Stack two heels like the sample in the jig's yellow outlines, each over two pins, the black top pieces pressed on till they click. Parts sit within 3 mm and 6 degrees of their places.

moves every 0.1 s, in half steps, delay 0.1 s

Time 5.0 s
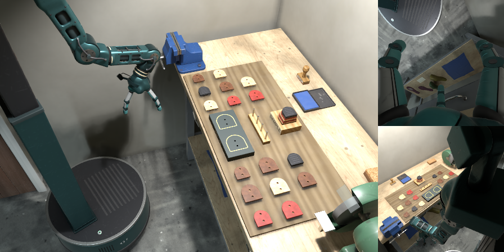C549 R446769517500600500580500561148t500416653i573542653m427542653e406685500

hold
B500500498
B500500492
B500500483
B500500473
B500500465
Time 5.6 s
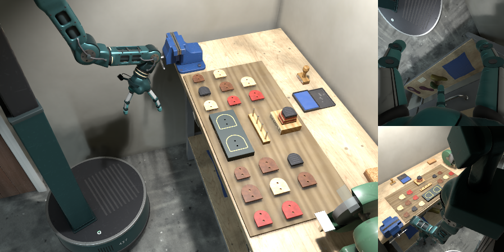C549 R447769515500600500581500558148t500416653i573542653m427542653e407685499

R500500498 B500500457
B500500450
B500500443
B500500436
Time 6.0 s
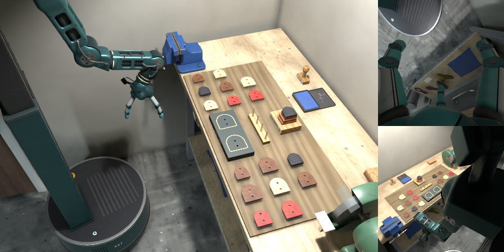C549 R451769505500600500588500547148t500416653i573542653m427542653e409685494

B500500430
B500500425
R500500498 B500500421
B500500417
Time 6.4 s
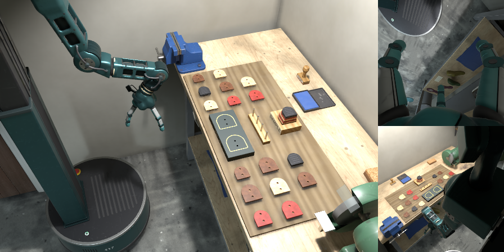C549 R455769489500600500596500529148t500416653i573542653m427542653e412685486

B500500414
B500500412
B500500411
B500500412
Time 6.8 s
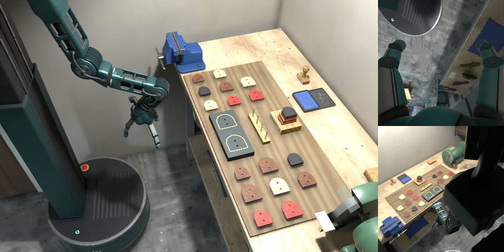C549 R455769469500600500600500505148t500416653i573542653m427542653e412685477

B500500412
B500500414
B500500416
B500500420
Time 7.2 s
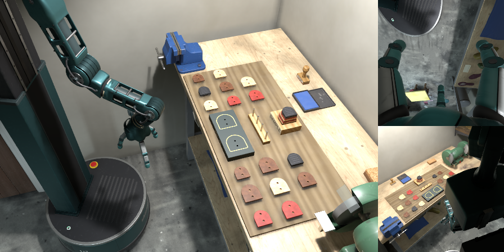C549 R449769449500600500598500480148t500416653i573542653m427542653e410685467

B500500423
B500500429
B500500434
B500500442
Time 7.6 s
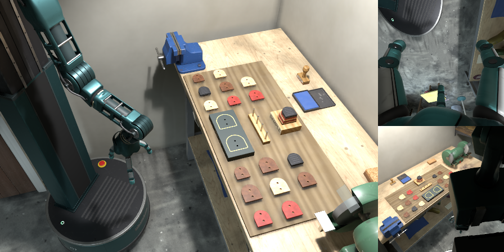C549 R441769434500600500592500460148t500416653i573542653m427542653e407685460

B500500448
B500500456
R502500502 B500500464
B500500472
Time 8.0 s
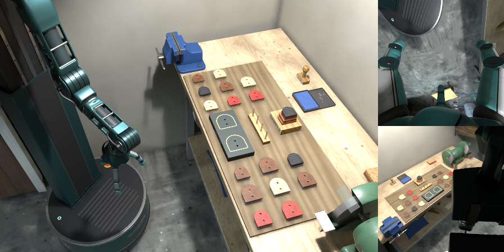C549 R434769424500600500585500447148t500416653i573542653m427542653e404685456

B500500481
B500500489
hold
hold
